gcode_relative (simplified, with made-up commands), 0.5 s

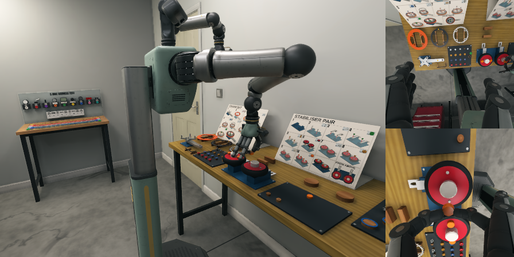R 370 -209 136, 0 0 -100, -99 -17 0, 16, tips 0 -19 129, 23 88 141, 0 14 131, -23 89 140. L 431 225 529, 0 0 -100, 0 -100 0, 126, tips 0 76 145, 23 -74 147, 0 -74 147, -23 -74 147. Base. Camera -208 -980 495, 34 91 -24, 93 -36 -3

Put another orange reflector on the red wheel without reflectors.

T1 G91 G1 X-1.7 Y5.8 Z-14.9 A0.0 B0.0 C0.0 S0.9
T2 G91 G1 X-0.1 Y-0.2 Z0.1
